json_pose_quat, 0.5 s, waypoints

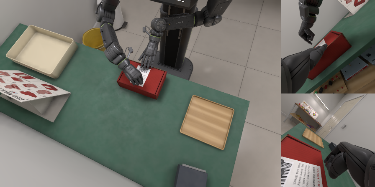R 445 -12 110, 16 37 -91, 37 84 41, 0, tips 17 37 68, 14 40 104, 5 37 62, -9 34 56, -19 33 50. L 271 -49 39, 23 1 -97, -97 -2 -23, 25, tips 47 -87 63, 23 -120 82, 4 -130 85, -15 -121 83, -34 -103 72. Base. Camera 734 192 869, -29 -22 -93, -40 91 -9
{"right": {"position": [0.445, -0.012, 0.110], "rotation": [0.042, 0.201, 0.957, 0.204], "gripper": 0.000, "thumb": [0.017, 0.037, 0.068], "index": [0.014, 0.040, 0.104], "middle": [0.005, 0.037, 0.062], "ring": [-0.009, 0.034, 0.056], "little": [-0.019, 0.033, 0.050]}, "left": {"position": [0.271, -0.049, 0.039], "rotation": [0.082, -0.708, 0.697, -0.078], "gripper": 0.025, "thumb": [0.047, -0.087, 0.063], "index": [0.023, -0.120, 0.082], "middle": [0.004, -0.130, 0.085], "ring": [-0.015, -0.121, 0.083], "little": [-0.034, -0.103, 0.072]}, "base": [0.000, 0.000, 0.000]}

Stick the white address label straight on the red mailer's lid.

{"right": {"position": [0.441, -0.053, 0.141], "thumb": [0.018, 0.037, 0.068], "middle": [0.005, 0.036, 0.062], "ring": [-0.008, 0.034, 0.056]}, "left": {"position": [0.268, -0.049, 0.059], "rotation": [0.064, -0.711, 0.698, -0.061], "gripper": 0.013, "thumb": [0.047, -0.088, 0.063], "index": [0.022, -0.114, 0.087], "middle": [0.003, -0.110, 0.101], "ring": [-0.015, -0.115, 0.089]}}
